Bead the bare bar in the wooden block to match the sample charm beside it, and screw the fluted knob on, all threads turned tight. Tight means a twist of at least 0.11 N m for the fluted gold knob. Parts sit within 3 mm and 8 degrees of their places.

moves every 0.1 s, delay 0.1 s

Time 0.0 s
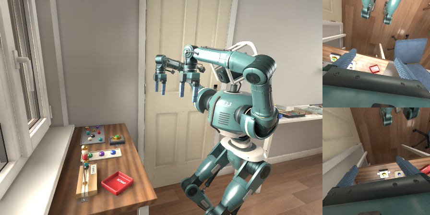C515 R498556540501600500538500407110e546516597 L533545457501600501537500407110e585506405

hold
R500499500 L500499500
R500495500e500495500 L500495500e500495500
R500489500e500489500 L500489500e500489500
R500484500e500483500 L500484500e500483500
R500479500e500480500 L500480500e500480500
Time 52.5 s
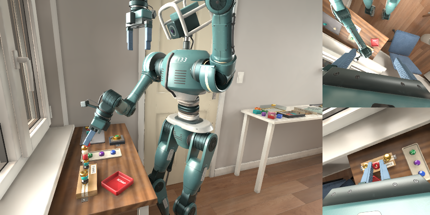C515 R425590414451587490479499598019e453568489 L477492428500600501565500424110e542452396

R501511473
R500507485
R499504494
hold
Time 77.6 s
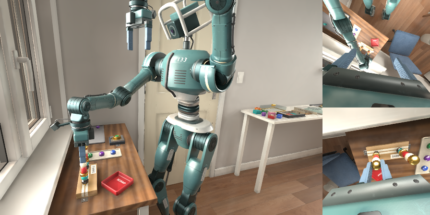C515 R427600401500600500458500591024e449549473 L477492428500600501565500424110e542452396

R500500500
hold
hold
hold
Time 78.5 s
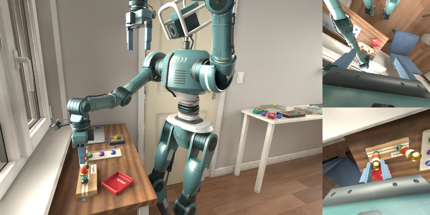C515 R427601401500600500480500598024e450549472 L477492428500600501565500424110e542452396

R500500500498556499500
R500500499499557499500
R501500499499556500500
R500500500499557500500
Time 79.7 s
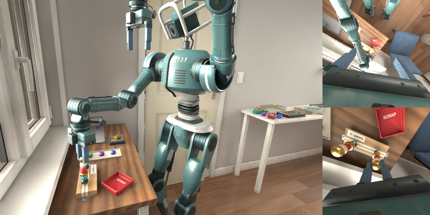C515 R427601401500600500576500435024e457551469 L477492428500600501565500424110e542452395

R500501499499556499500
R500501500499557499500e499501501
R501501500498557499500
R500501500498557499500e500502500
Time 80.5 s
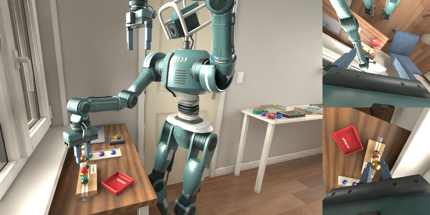C515 R427601401501600500429500430024e458551469 L477492428500600501565500424110e542452395

R500501500499553500500e502502498
R500501500499534500500
R499501500500513500500
hold
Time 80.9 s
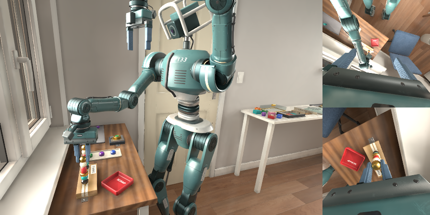C515 R427601401500600500401500484024e458552469 L477492428500600501565500424110e542452395

hold
R500501500500500500510
R500501500500500500509
hold
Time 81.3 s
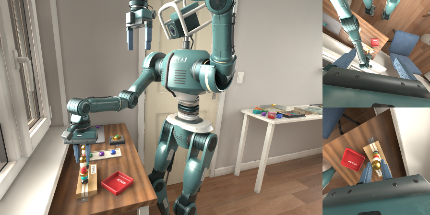C515 R427601401500600500401501485030e458551468 L477492428500600501565500424110e542452395

hold
R500499500500498500500
R500499500500492500500
R499499500500483501500
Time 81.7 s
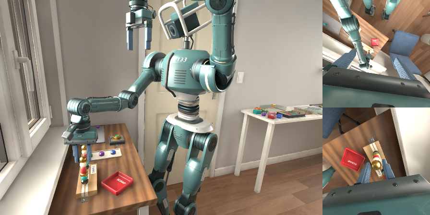C515 R427601401501600500402501482033e458551469 L477492428500600501565500424110e542452395

R499499500500468501500
R500500500501454501500
R500500500501448500500
R500500500501447500500
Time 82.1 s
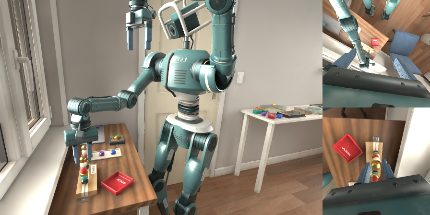C515 R427601401500600500423500436033e457551469 L477492428500600501565500424110e542452395

R500500500500446500500
R501500500500447501500
R500500500500447501500
R500500500501446501500
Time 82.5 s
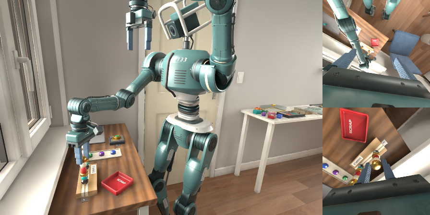C515 R427601401500600500482500402033e454551471 L477492428500600501565500424110e542452395

R500500500501446501500
R500500500501446501500e490495503
R500500500501447500500
R500500500501447500500
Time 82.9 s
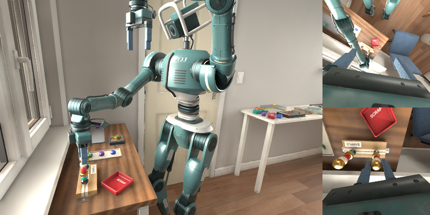C515 R427601401499600500557500418033e451550472 L477492428500600501565500424110e542452395

R500500500500447500500
R500500500500447501500
R499500500501446501500
R500500500501446501500
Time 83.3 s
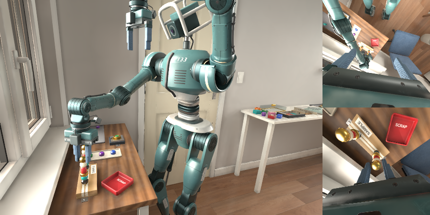C515 R427601401500600500598500482033e448548473 L477492428500600501565500424110e542452395

R500500500501446501500
R500500500500447501500
R500500500500447500500
R500500500501447501500
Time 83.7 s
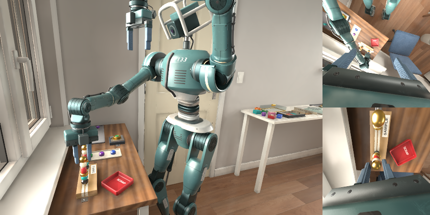C515 R427601401500600500576500565033e446546474 L477492428500600501565500424110e542452395

R500500499501446501500
R500500500501446501500
R500500500501446501500
R500499500500450501500
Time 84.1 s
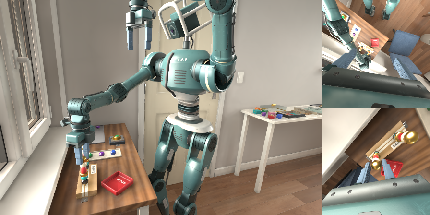C515 R427601401500600500507500600033e444544474 L477492428500600501565500424110e542452395

R500499500500469500500
R500500500
hold
R500500500500500500467
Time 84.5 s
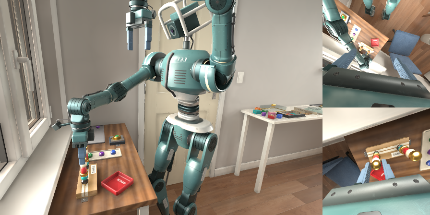C515 R427601401500600500470500595033e443543474 L477492428500600501565500424110e542452395

hold
hold
hold
R500501500500504500500
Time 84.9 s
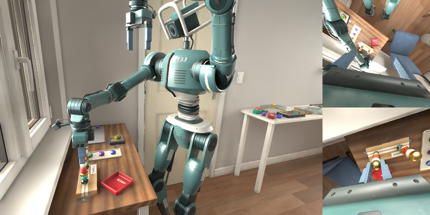C515 R427601401500600500470500595025e443543474 L477492428500600501565500424110e542452395

R500501500500522500500
R500501500500542499500
R500501500499551499500
R500501500499553499500
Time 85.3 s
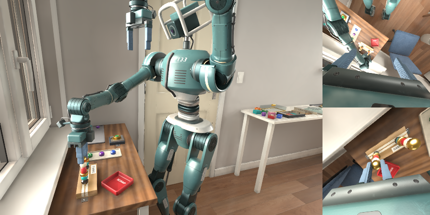C515 R427601401500600500510500599025e444544474 L477492428500600501565500424110e542452395

R500501500499553499500e502503500
R500501499499554499500
R500501499499554499500
R500501499499554500500
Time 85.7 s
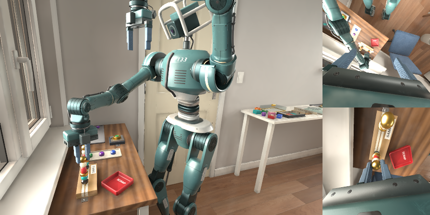C515 R427601401500600500577499563025e445545473 L477492428500600501565500424110e542452395

R500500500499554500500
R500500500499554499500
R500500500499553499500
R500500500499554499500
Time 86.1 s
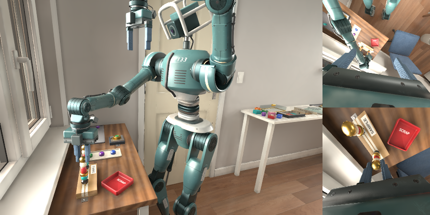C515 R427601401500600500599500490025e448547473 L477492428500600501565500424110e542452395

R500500500499554499500
R500500499499554499500
R500501499499554499500
R500501499499554499500
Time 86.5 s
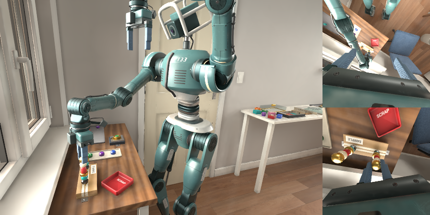C515 R427601401500600500563500422025e450549472 L477492428500600501565500424110e542452395

R501500500499554499500e504503499
R501500500499554499500
R500500500499553499500
R500500499499554500500
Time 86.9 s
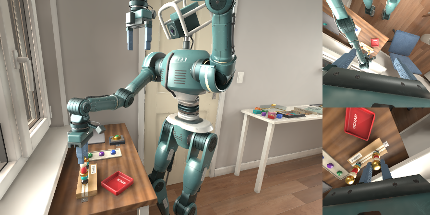C515 R427601401500600501489501401025e453550471 L477492428500600501565500424110e542452395

R500500499499554500500
R500500499498553500500
R499500500498553500500
R499500500499550500500
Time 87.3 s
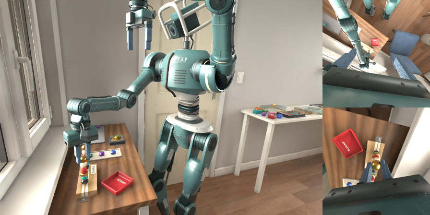C515 R427601401500600500422500437025e456551469 L477492428500600501565500424110e542452395

R499500500500532500500
R500500500500512500500
hold
hold
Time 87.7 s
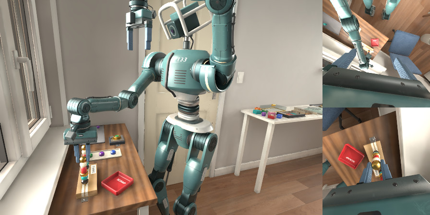C515 R427601401500600500404501471025e458551468 L477492428500600501565500424110e542452395

R500500500500499500510
R500500500500499500508
hold
hold
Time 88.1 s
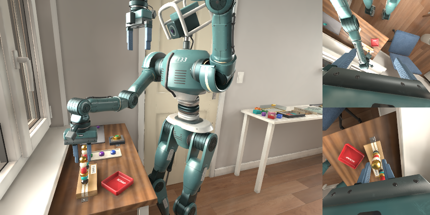C515 R427601401501600500404501471033e458551469 L477492428500600501565500424110e542452395

R500501500500497501500
R500501500500479501500
R500500500500458500500
R499499499501448500500e490497504
R500500499501446501500
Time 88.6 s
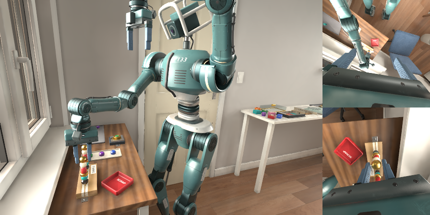C515 R427601401500600500417500444033e457551469 L477492428500600501565500424110e542452395

R500500500500446501500
R500500500500447500500
R500500501501447500500
R500500500501446501500
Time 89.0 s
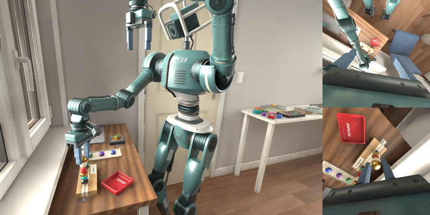C515 R427601401500600500482500402033e454551471 L477492428500600501565500424110e542452396

R500500499500446501500
R500500500501447500500
R500500500501447500500
R500500500501446501500e491494504
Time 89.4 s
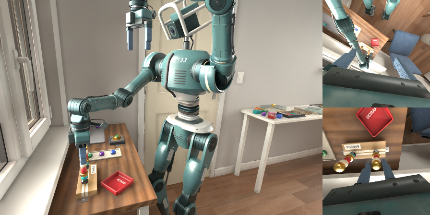C515 R427601401500600500548500412033e451550472 L477492428500600501565500424110e542452396

R500500500500446501500
R500500500500446501500
R500500500501446500500
R500499500501447501500
